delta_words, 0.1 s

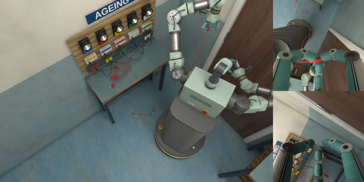R 706 1262 886, -32 0 95, 0 100 0, 22, tips 0 -19 146, 16 9 146, -16 9 146. L 470 1014 995, 0 100 0, 2 0 100, 12, tips 0 14 131, 12 -7 131, -13 -6 131. Base. Camera 2298, -3 89 45, 100 3 0

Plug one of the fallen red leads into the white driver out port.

R right 0 open 1t500500500i500500500m500500500 L right 4 up 22 away 3 ccw 1 close 12t500498499i496499498m507504496 B500500500
